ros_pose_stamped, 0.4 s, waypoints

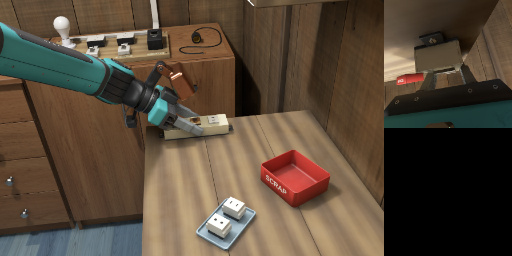R 670 17 824, 58 -55 -59, 69 73 0, 49. Camera 137 -481 1290, 60 58 -55, 66 -75 -6
pose: {position: {x: 0.6699, y: 0.0167, z: 0.8241}, orientation: {x: 0.328, y: 0.830, z: -0.168, w: 0.418}}
gripper: {position: 0.0495}

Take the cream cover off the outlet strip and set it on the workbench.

pose: {position: {x: 0.6660, y: 0.0131, z: 0.8653}, orientation: {x: 0.329, y: 0.830, z: -0.168, w: 0.417}}
gripper: {position: 0.0380}
